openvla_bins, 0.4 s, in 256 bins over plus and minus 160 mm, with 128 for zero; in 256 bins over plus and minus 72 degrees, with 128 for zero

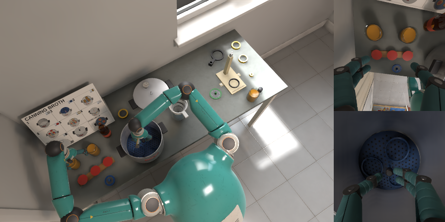R -141 164 1383, 5 41 91, -100 -1 6, 25, tips 0 -24 145, 12 17 146, -12 21 146. L -466 256 1245, 6 40 92, 80 -56 19, 90, tips 0 57 146, 12 -50 147, -12 -50 147. Base. Camera 1424, -5 -40 -92

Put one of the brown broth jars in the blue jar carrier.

135 96 74 128 128 128 81 128 129 128 128 127 128 128 127 128 71 126 163 128 128 128 148 128 122 128 128 128 128 128 128 128 128 128 128
